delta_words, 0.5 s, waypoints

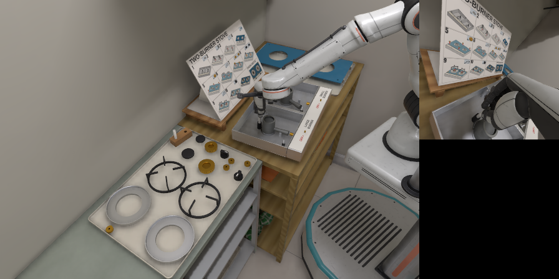R 144 829 966, -2 100 10, 3 -10 99, 0, tips 22 56 176, 34 77 178, 9 78 178, -14 61 79, -32 59 72. Base. Camera 942, -6 71 70, 100 8 0

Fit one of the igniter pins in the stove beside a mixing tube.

R down 18 open 1t500507498i499497499m500496498r500499500l501500501 B500500500
